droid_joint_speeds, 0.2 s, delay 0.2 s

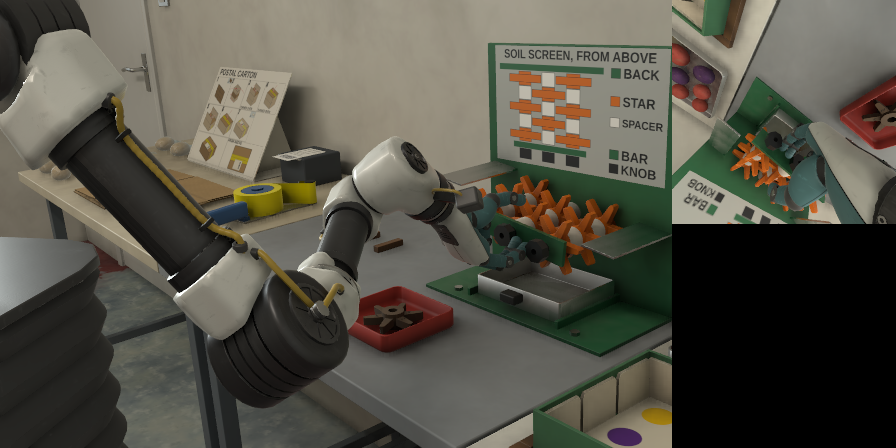R joints 2 36 103 -1 -63 -131, 502 -532 152, 81 -59 -1, 0 1 -100, 47, tips 15 17 124, 23 81 125, 6 77 125, -10 41 65, -21 39 60. Torso joints 365. Base. Camera -504 -651 480, 89 34 -30, 33 -94 -8

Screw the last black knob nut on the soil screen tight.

[-0.39, 0.49, -0.01, 0.20, 0.31, 0.42, 0.55, 0.000, 0.000, 0.000, 0.000, 0.000, 0.000, 0.000, 0.000, 0.000, 0.000, 0.000, 0.000, 0.000, 0.000, 0.000, 0.000, 0.000, 0.000, 0.00]
